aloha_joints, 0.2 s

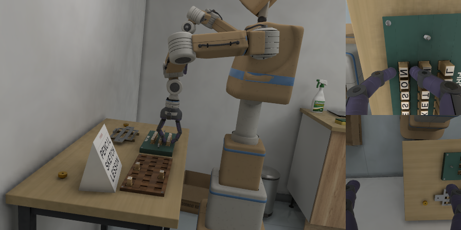R joints 120 28 -101 112 -84 25 83, 354 -206 307, 0 0 -100, 0 100 0, 126, tips 0 -74 146, 0 74 147. L joints 82 19 -113 98 -65 -11 -8, 341 176 45, 0 0 -100, 100 8 0, 19, tips 0 18 147, 0 -18 147. Torso joints 634. Base. Camera 170 1370 443, 13 -96 -23, -98 -16 11
[1.438, 0.339, -1.974, 1.712, -1.142, -0.190, -0.136, 0.15, 0.000, 0.018, 0.147, 0.000, -0.018, 0.147, 2.090, 0.489, -1.760, 1.948, -1.458, 0.440, 1.442, 1.00, 0.000, -0.074, 0.146, 0.000, 0.074, 0.147, 0.634, 0.000, 0.000, 0.000]

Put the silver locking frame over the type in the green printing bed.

[1.486, 0.354, -1.945, 1.762, -1.187, -0.158, -0.101, 0.16, 0.000, 0.018, 0.147, 0.000, -0.019, 0.147, 2.090, 0.489, -1.760, 1.948, -1.457, 0.440, 1.442, 1.00, 0.000, -0.074, 0.146, 0.000, 0.074, 0.147, 0.634, 0.000, 0.000, 0.000]
